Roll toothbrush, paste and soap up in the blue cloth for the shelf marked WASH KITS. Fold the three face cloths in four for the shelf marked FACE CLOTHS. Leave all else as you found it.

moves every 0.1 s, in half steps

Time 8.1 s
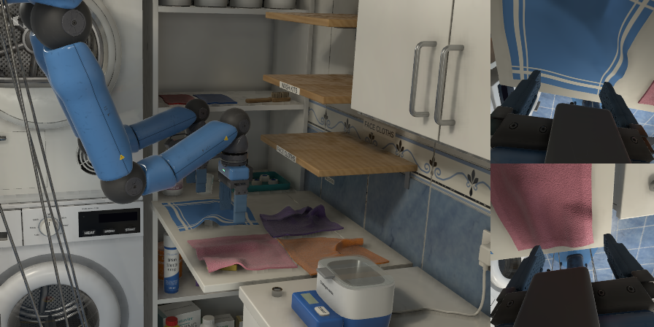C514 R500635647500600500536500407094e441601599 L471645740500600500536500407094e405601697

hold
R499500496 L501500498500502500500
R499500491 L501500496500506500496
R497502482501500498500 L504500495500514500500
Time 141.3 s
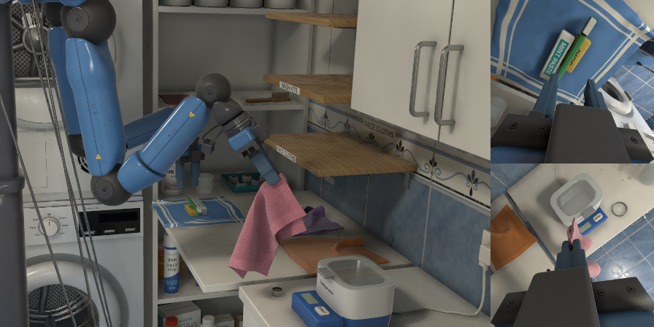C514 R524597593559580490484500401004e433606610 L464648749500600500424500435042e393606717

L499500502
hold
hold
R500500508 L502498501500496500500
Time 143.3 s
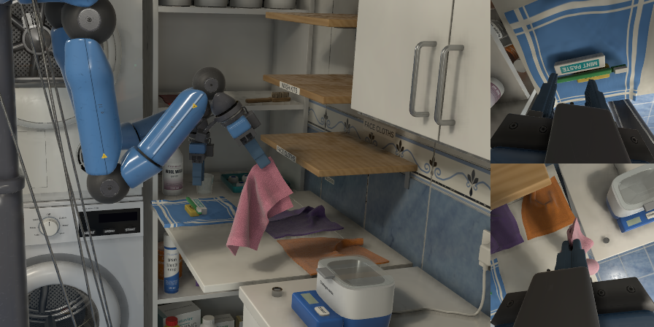C514 R519598634558581508514500401004e430606614 L472647757500600499497499400045e402605722

R480506557499490502500 L510500509500470500500
R478508556499492502500 L510500509500470500500
R478508556501492503500 L510500509502472501500
R479510554501490503500 L509498511502472501500
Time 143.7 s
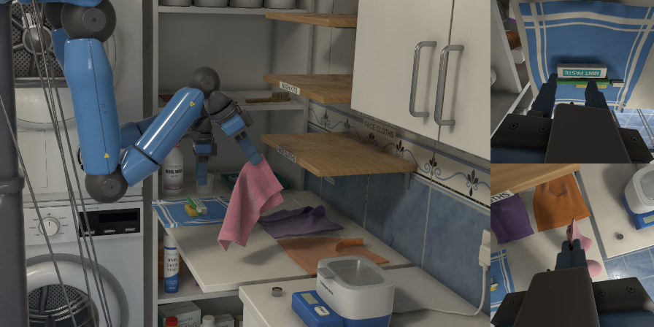C514 R514600647556582511520500402004e429607615 L474647759499600500519500402045e404604723

R482512551499490502500 L509498511501470498500
R482512549499492502500 L510500509501470498500
R484512545501492503500 L510500509500472500500
R486514538501490503500 L509500511500472500500
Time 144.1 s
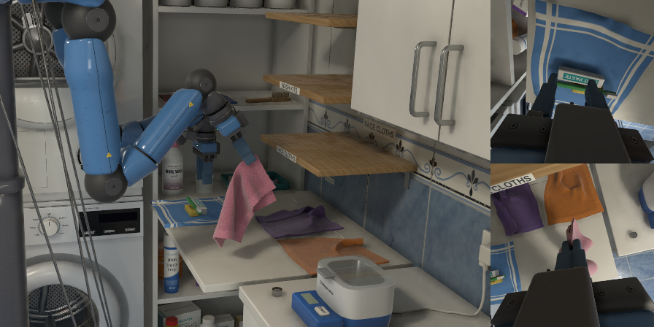C514 R511602656554583514525500403004e428607616 L476647761500600500538500408045e406603725

R490516531499490502500 L509500511500470500500
R493520523499494504500 L507502511500470500500
R495524517498494508500 L507502511500472500500
R498530514497496510500 L507500511500472500500
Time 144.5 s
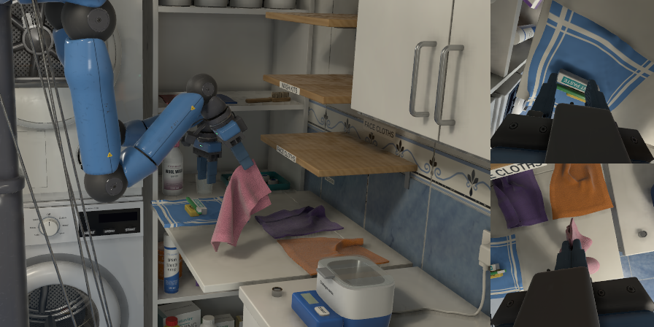C514 R509608662550585515530500405004e428607617 L478647763500600500560500420045e408602726

R502538513497498510500 L509502511500470500500
R505546512497498510500 L509504511500470500500
R507550513497496510500 L509504511500472500500
R507554511497498510500 L508502513500472500500
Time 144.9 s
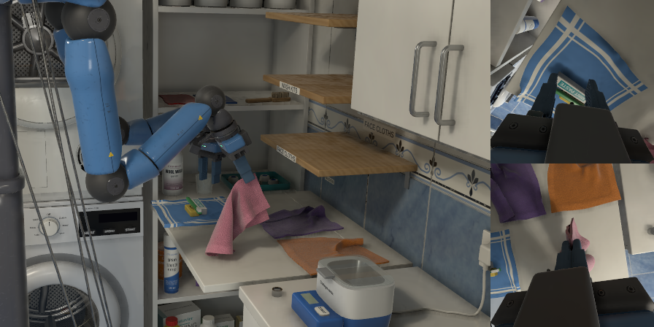C514 R511618664543589514531500405004e429606617 L480648766500600500577500436045e411601728

R510554509496498511500 L507502513500470500500
R510554507496498511500 L507504511500470500500
R510552507497498510500 L508504513500470500500
R513548506497500510500 L508504513500470500500
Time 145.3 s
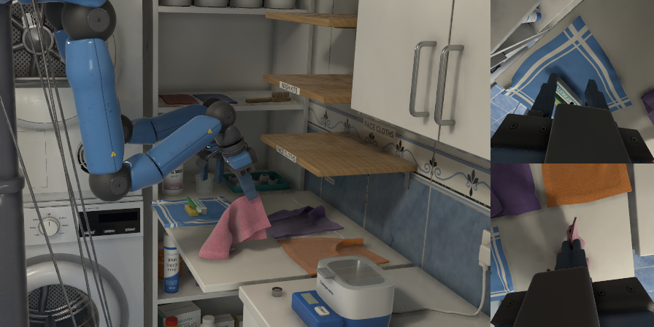C514 R513629666536592512532500405004e430606618 L482648768499600500588500453045e413600730

R513544506497500510500 L508504513501472498500
R515544507498500508500 L507506513501472498500
R517544507498498508500 L508506513500470500500
R518542508497498510500 L508506513500470500500
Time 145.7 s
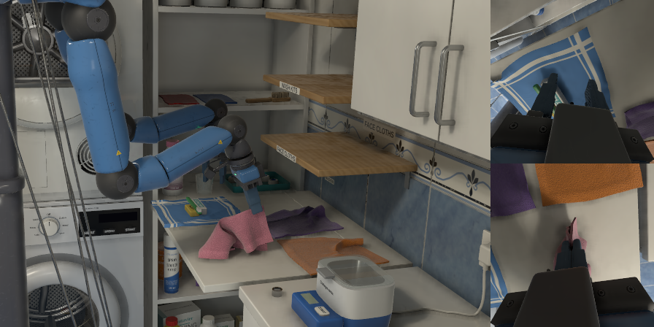C514 R517640668529595510532500405004e434606620 L484650772500600500597500477045e415599731

R519542506497500510500 L510506514500472500500
R519542506497500510500 L510508514500472500500
R520542509497500510500 L510506514500470500500
R520542509498498508500 L508508515500470500500
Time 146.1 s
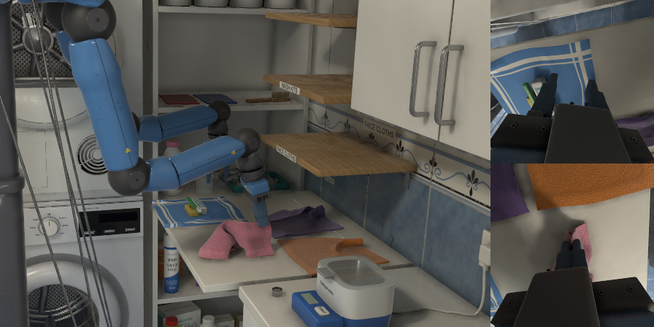C514 R521650669522597507531500405004e440604624 L486651775500600500600500499045e417598733

R518542508498498508500 L510510516500472500500
R518542508498500508500 L510512516500472500500
R520540509498500506500 L512516516500470500500
R520538509498500506500 L510518516500472500500
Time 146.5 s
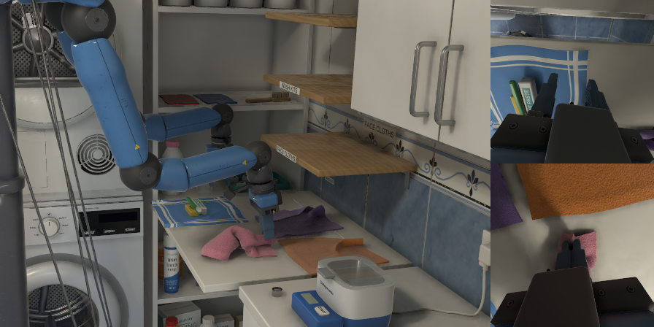C514 R525658671517598506531500405004e446602627 L488654778500600500598500519045e420596736

R518534508498500506500 L510516516501476498500
R515526505499498504500 L509512511500482500500
R510516503499498502500 L506508506500488500500
L501504503
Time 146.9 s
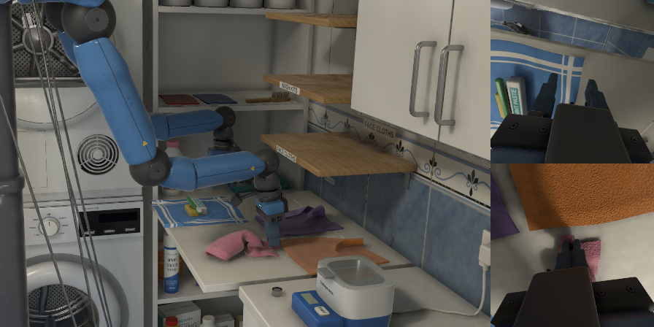C514 R528664672514599505532500405004e451600629 L490657780500600500594500533045e423594738

R500504500500500500500 L500500500502498501500
L500500500
hold
hold
hold
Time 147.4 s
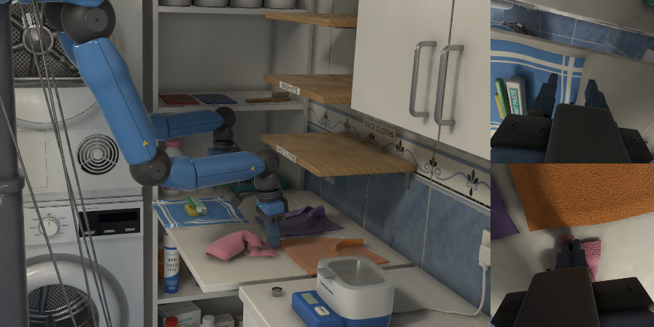C514 R528664672514599505531500405004e452600630 L490657780500600500594500534045e422594738

R500502500500500500510
R500500500500500500519
R500498500
R500496500500498500535
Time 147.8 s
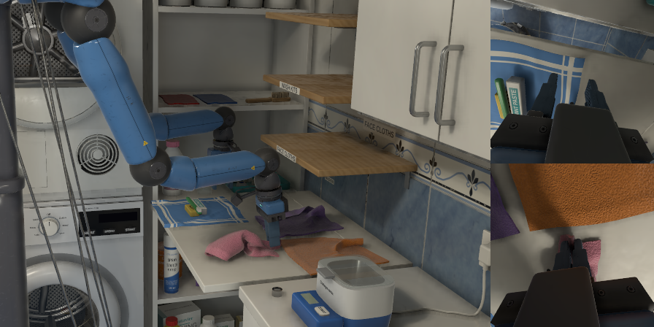C514 R528664672513599504531500405008e452600630 L490657780500600500594500533045e422594738

R500492500
R498490499500500500524
R498490499 L500498500
hold
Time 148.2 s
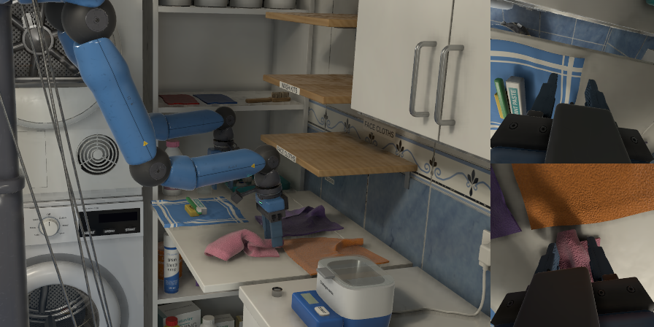C514 R528662672513599504532500405046e451600629 L490657780500600500594500533045e423594738

R500496500
hold
hold
hold
R497486501500498500500
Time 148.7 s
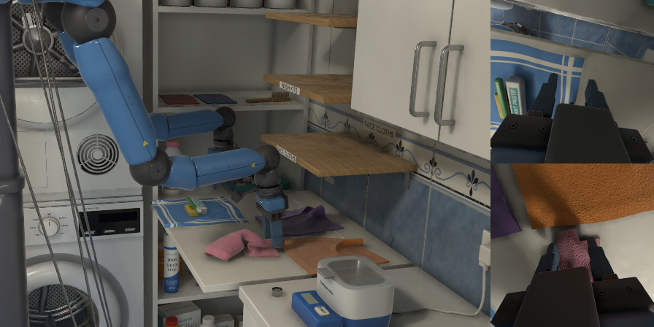C514 R528661672513599504532500405046e451600629 L490657780500600500594500533045e423594738

R496468501500494500500
R493450502498488499500
R492442506498484499500
R492456512500478500500
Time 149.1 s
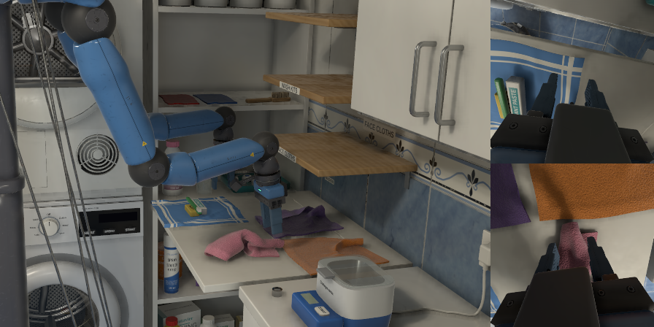C514 R527651673514599505539499408046e451600629 L490657780500600500594500533045e423594738

R491480516500474500500
R488492524501472498500
R487496529501472498500
R483498534500470500500
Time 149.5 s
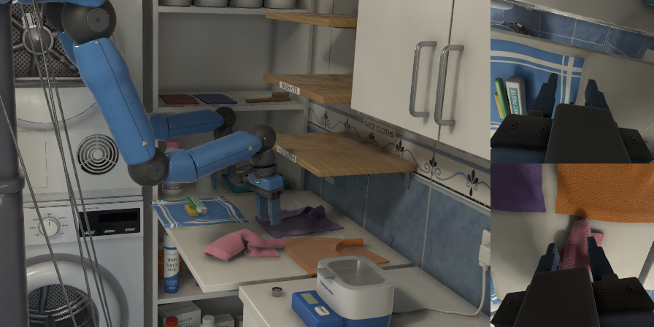C514 R525648678513599508558499418046e450600631 L490657780500600500594500533045e423594738

R482498538500470500500
R480496544501470498500
R481496546503470499500
R481498548502470501500
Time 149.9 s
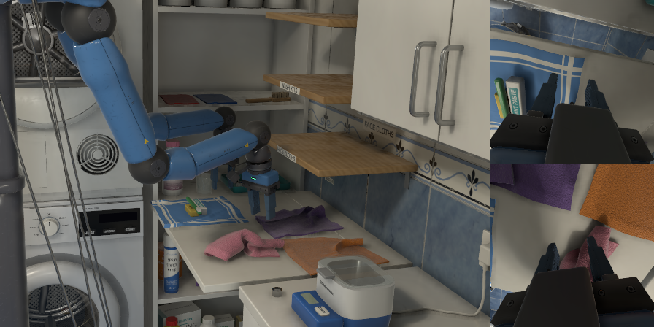C514 R521648687511599511575499434046e450600633 L490657780500600500594500533045e423594738

R481498548501472498500
R479498548501472498500
R479498548502470501500
R481498548502470501500
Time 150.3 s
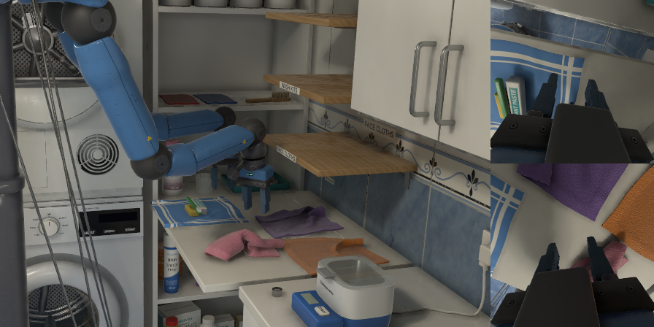C514 R516648698509599514588499452046e451598638 L490657780500600500594500533045e423594738

R481500546501470498500
R482500543501470498500
R483500541502470501500
R484504539504472501500
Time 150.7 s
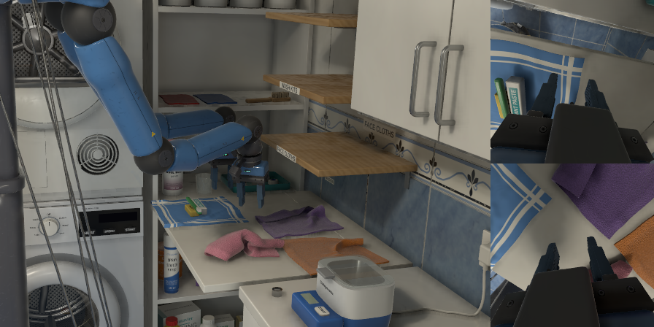C514 R513648708506598516596499474046e452596642 L490657780500600500594500533045e423594738

R487508540504472501500
R487510540502470501500
R487512542502470501500
R487514542504470501500
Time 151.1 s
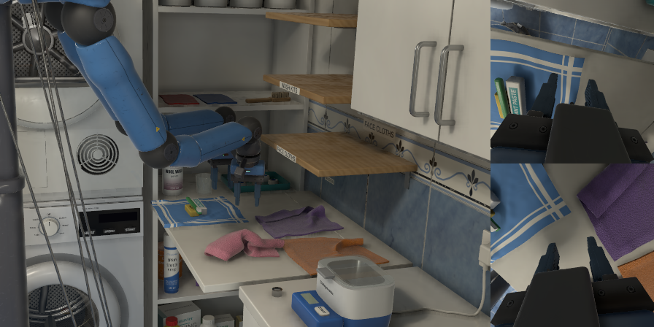C514 R510650717501598519600499496046e454593647 L490657780500600500594500533045e423594738

R489516541504472501500
R489516541502472501500
R489516541502470501500
R490518539502472501500
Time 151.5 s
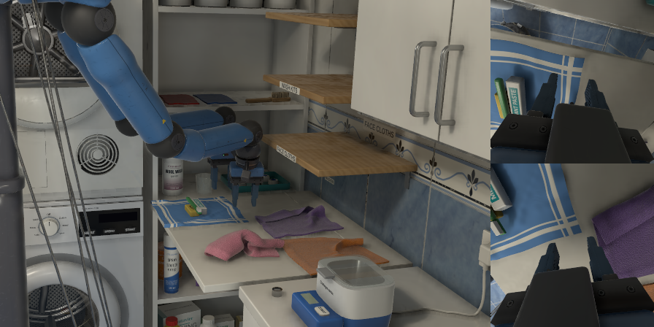C514 R508653725497598521599500516046e458588654 L490657780500600500594500533045e423594738

R491518535502476501500
R494512525502482501500
R497508516502488501500
hold
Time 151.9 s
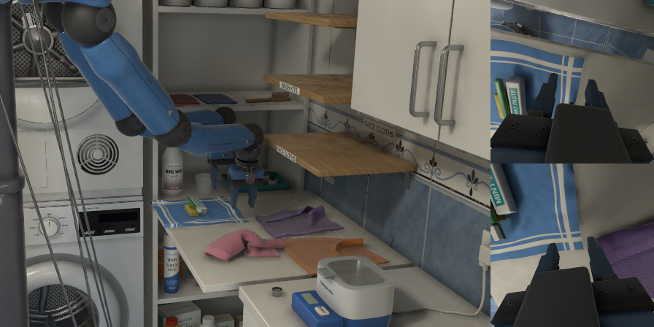C514 R506657732492597521595500533046e461583660 L490657781500600500594500533045e423594738

R499500502
hold
hold
R500502500 L500504500
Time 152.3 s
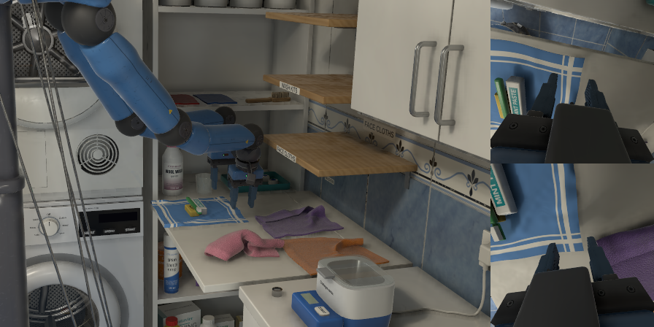C514 R506657732492597521594500533046e461582660 L490657780500600500594500533045e423594738

R500508500500498500500 L500508500
R499514502 L501514503
R499518502500500500497 L501520503498500499497
R499520504 L499522502
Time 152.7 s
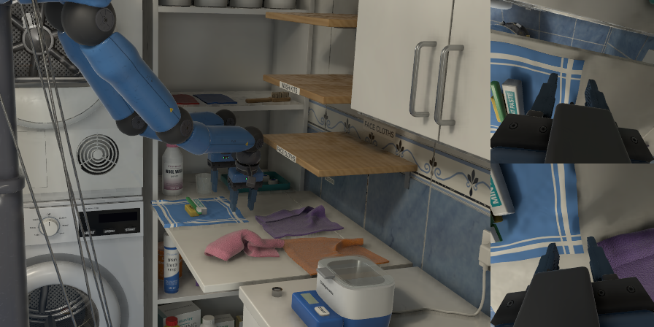C514 R506660733492597521594500534046e462581661 L490660781500600500594500533045e423594738

R499520504500500500496 L499522502
R499520504 L501522503501500498500
R499518504 L502522501
R499514502 L500516500
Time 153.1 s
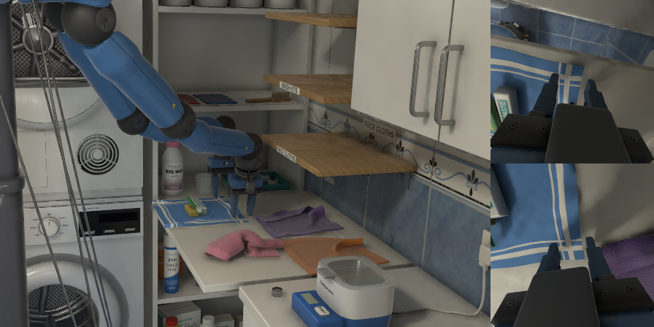C514 R506664734492597521594500534042e464578664 L490665781500600500594500533042e424593739

R499508502 L500508500
L500504500
hold
R498500499
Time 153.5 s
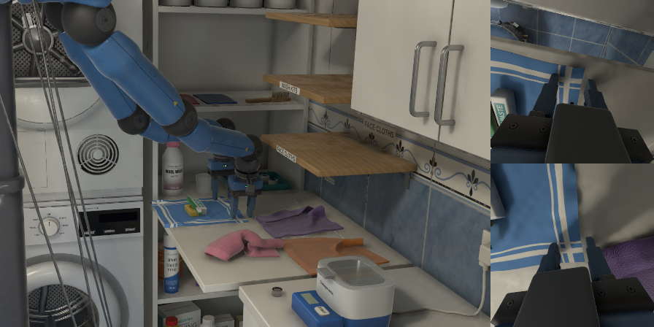C514 R506666734492597521594500534042e464577664 L490667781500600500594500533042e424593739

hold
hold
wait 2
R500502500 L500502500
L500504500
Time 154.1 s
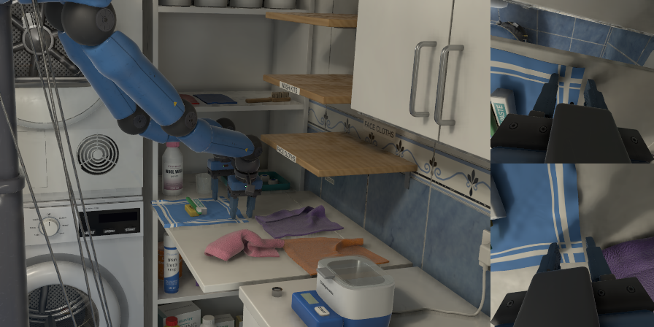C514 R506666734492597521594500534042e464577665 L490667781501600500594500533042e424593739

R500502500
hold
L500502500
R501500503
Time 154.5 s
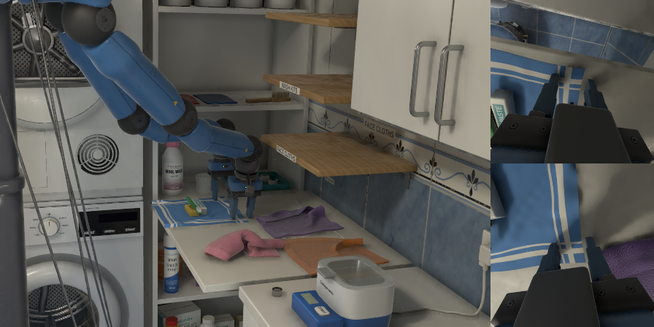C514 R506666734492597521594501534042e464577665 L490667781501600500594500533042e424593739

L500502500
R500502500 L500504500
hold
R498502499500500500494 L498504499500500500494
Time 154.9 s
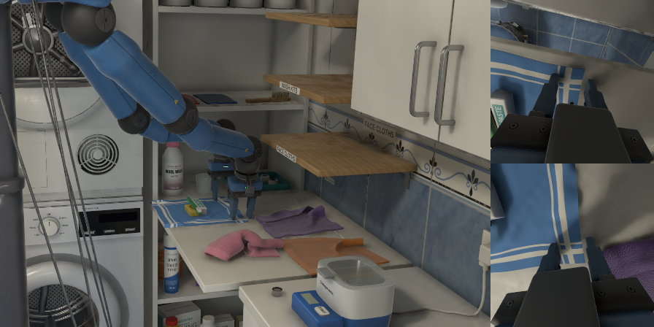C514 R506667734492597521594500534042e465576665 L490667781500600500594500533042e424593739

R498500499
R496500499500500500489 L496504499500500500489
R496500499 L494504498
R496500501500500500495 L494504498500500500492
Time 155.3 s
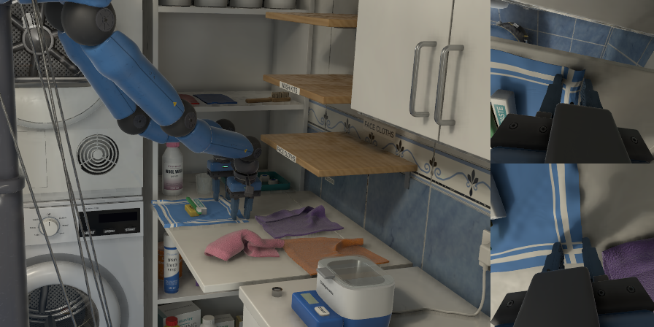C514 R505667734492597521594500534031e464578664 L490667781500600500594500533031e424593739

R496502499 L494504498
R496502499500500500495 L496504499498500499496
R496502499 L494506498
R496502501500498500494 L494506498500500500494
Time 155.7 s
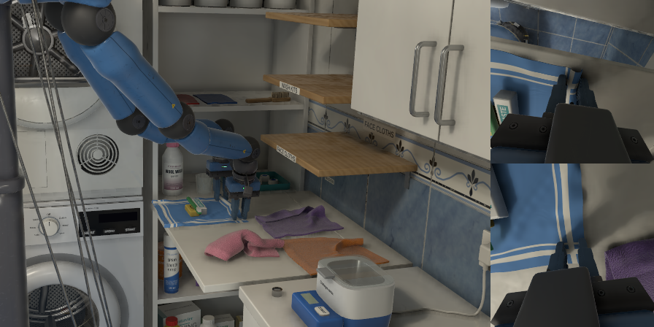C514 R504667733492597521594500534021e463579663 L489667781500600499594500533020e423594739

R496502499 L492506498
R496502499500500500495 L494506498500500500496
R496502499 L495506496
R496504499500500500497 L495506496500500500497
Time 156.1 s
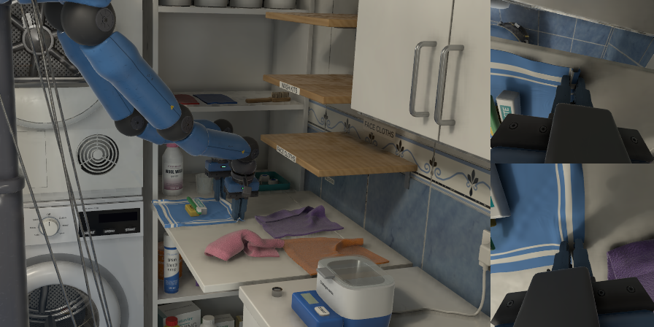C514 R503667733492597521594500534010e462580663 L488668780500600500594500533010e422594738

R496504499 L492506498
R494504498500500500495 L494508498498500499495
R494506498 L494508498498500499495
R496504499 L494508498
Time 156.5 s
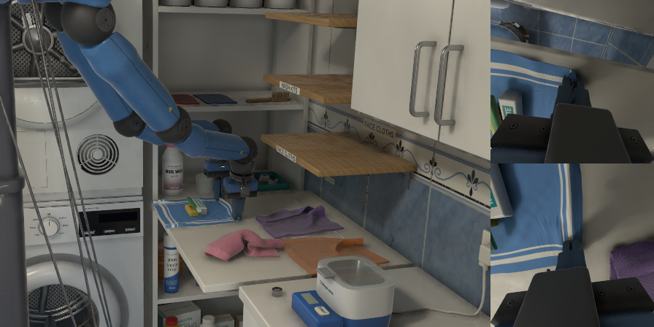C514 R502667733493597522594500534002e461581662 L488667780501600500594499533007e421595738

hold
R500506500
hold
L496506499
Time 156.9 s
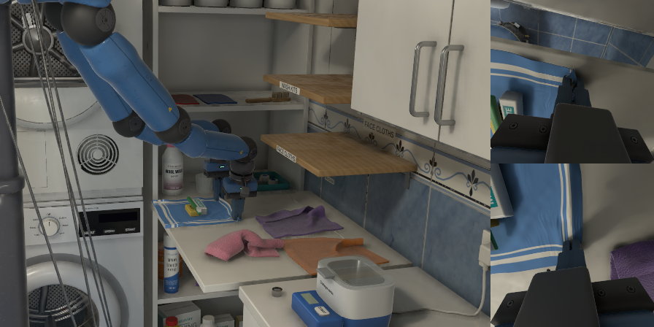C514 R502667733493597521594500534002e461581662 L487667780501600500594499533007e421595737

hold
hold
hold
R502502501501500498500 L500504500501500498500
R506498502501500496500 L504500501501500496500
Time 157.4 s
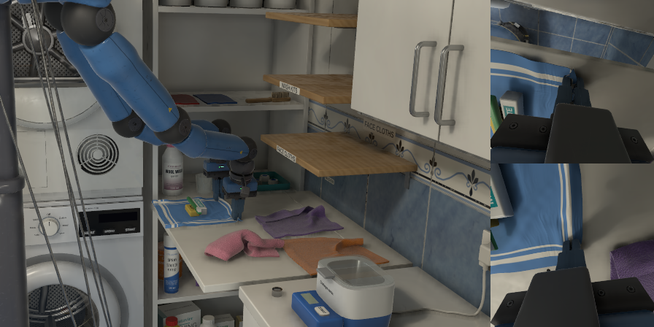C514 R502667733493597521594500534002e460582662 L487667780501600500594499533007e420595737

R511496504502500492500 L511496506502500494500
R518494508504500489500 L518496508502500492500
R524494510506500489500 L524496510505500491500
R528496511506500489500 L526496510505500491500
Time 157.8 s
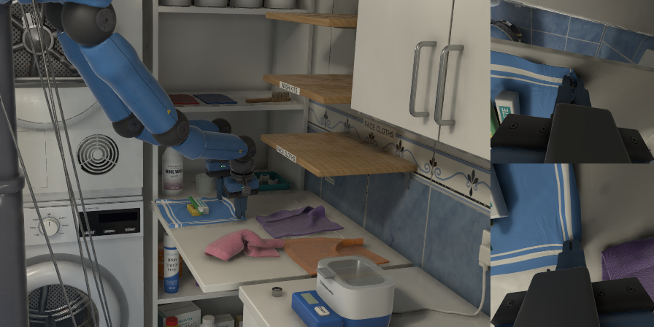C514 R506666734500597524594492534002e460583661 L491667781507600502594493533007e421595737

R524496510503500490500 L518494508503500490500
R517496507503500490500 L508490502503500490500
R506492502505500491500 L498486499505500491500
R496486499505500491500 L494478498505500491500
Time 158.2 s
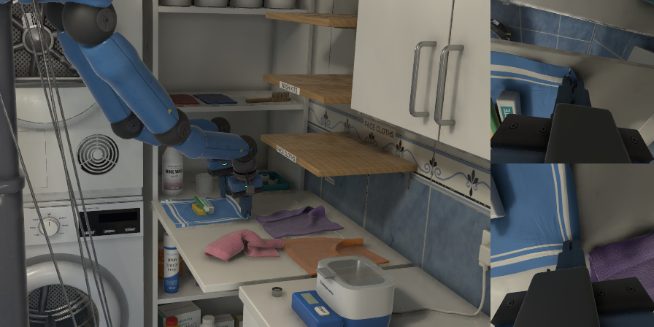C514 R510665736506596526593485534002e459583660 L493665782513599504593487533007e419597736

R490478497503500490500 L491472495503500490500
R487474494503500490500 L489472494503500490500
R485476493503500490500 L489476494503500490500
R487478496503500490500 L491478495503500490500
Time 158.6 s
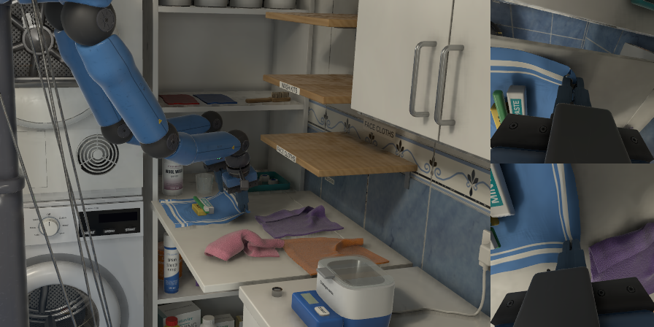C514 R507660735513595529591477533002e453590655 L491659781521598507592478533007e412600733

R488482498505500491500 L489480494505500491500
R487484496504500493500 L487484494505500491500
R485486495503500490500 L487486494503500490500
R483486495503500490500 L485486493503500490500
